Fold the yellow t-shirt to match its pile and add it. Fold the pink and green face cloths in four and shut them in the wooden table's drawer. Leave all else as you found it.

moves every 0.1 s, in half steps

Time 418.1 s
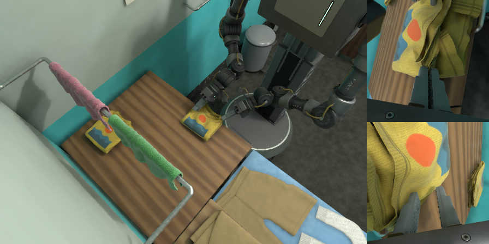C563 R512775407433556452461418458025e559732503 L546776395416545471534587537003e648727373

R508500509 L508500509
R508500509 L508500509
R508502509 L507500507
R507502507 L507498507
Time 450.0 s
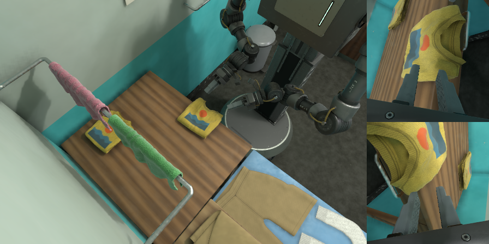C563 R527766428428548449467413464026e562730522 L554766405409540487533587535027e647723362

R522512510494508511540e551504503 L528512501494506511540
R519510510492508512540e548502500 L525512501492504512540
R515514508492506512540e543502497 L521514503492506512535
R511516506492506510500e540502494 L514514501492506510500
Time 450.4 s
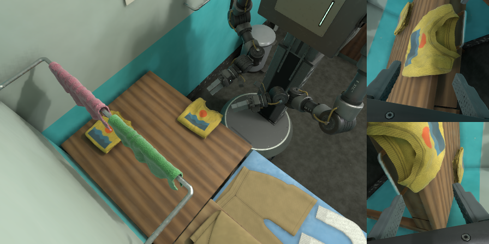C563 R532769430422539451473408470078e573730521 L559769405406531489527592530084e651724363

R508516503492506510500e537502491 L511516501494504508500
R507516502494506508500e536502489 L511518501494504508500
R507518502494506508500e535502485 L510518499492504510500
R507520502494506508500e533502483 L507520499491502508500
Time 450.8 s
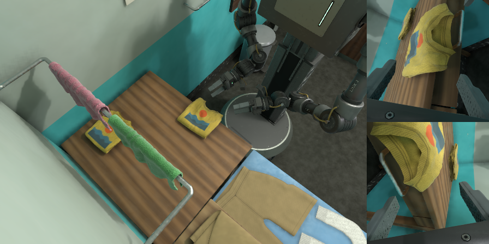C563 R533773431417531453478405476089e580731519 L561773405403525491522595524090e653725365

R507522502494506508500e532502482 L506520500493502507500
R504522502494506508500e531502478 L505522503494504508500
R503522500492506510500e531500475 L504524502494504508500
R501522501494504508500e528500475 L503522500493502507500
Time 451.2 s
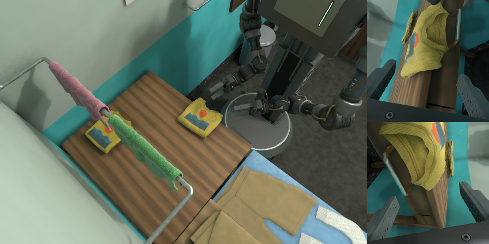C563 R534777431414523455483403482089e587731514 L562777405402518492517597519090e654727369

R501514501 L500514500496502504500
R500504500499502501500
R500502500 L500500500
hold
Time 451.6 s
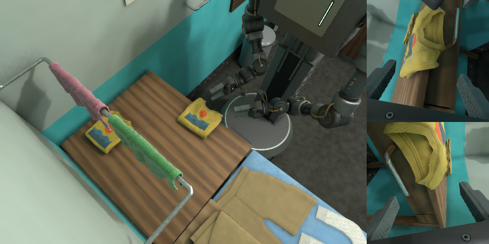C563 R534779431413521456485402484089e589731511 L562779405402516493515597517090e654728371

hold
hold
hold
hold
R497500500 L499500499
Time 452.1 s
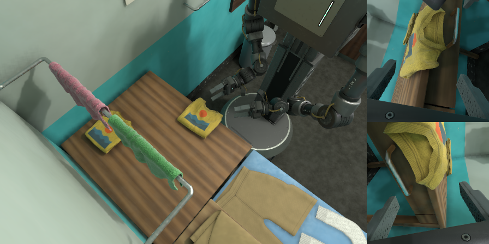C563 R534779431413521456485402484089e589731511 L562779405402516493515597517090e654728371

hold
hold
hold
R495502497 L493506501
R489508494 L484512501
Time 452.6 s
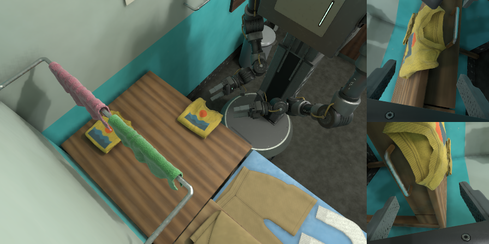C563 R533780430413521456485402484089e589731511 L561780405402516493515597517090e653728372

R485510492 L479514500499498501500
R485508492 L479514497
R484506491497500500500 L477510499
R482506492 L476506497
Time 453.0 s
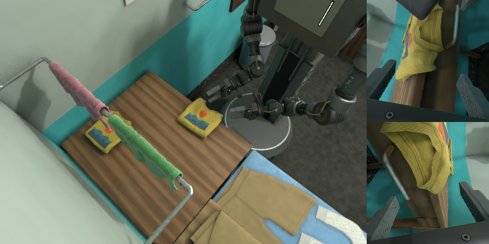C563 R530781429413520456485402485089e587732509 L557783405402516492514598516090e650729376

R481504490 L473504500499500501500
R479502489 L472504499
R479502489 L470502497
R477502489 L468500497
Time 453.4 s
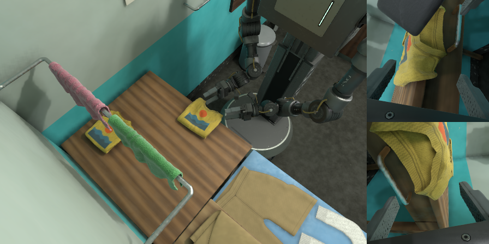C563 R525782426413520456485402485089e585732507 L550783404401515492513598515090e646729378

R475500487 L465502497
R474500486 L465502497
R474500486 L462502497
R471500486 L462502497
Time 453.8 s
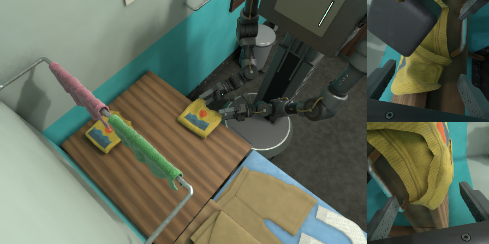C563 R520782423413520456485402485089e581733504 L542784404401515492513598516090e642728381

R470500484 L458500495
R471502486 L461500495
R481500490 L473500497
hold
